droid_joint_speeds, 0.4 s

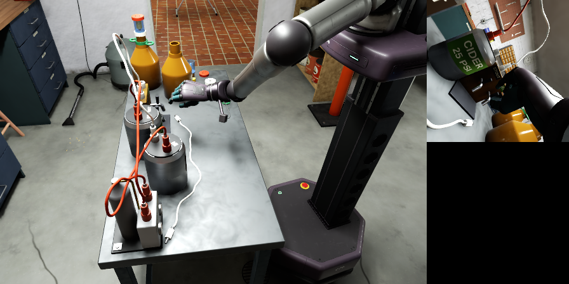R joints -19 101 -41 93 35 -62 12, 590 -235 128, 46 -59 -66, 83 3 56, 17, tips 15 24 125, 15 69 126, 6 44 74, -10 40 66, -21 39 59. Torso joints 897. Base. Camera 754 671 726, -24 -72 -65, -95 32 0

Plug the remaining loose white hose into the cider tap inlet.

[0.00, 0.00, -0.16, -0.04, -0.48, 0.47, -0.16, 0.82, 0.000, 0.000, 0.000, 0.000, 0.000, 0.000, 0.000, 0.000, 0.000, 0.000, 0.000, 0.000, 0.000, 0.000, 0.000, -0.001, 0.000, 0.000, 0.000]
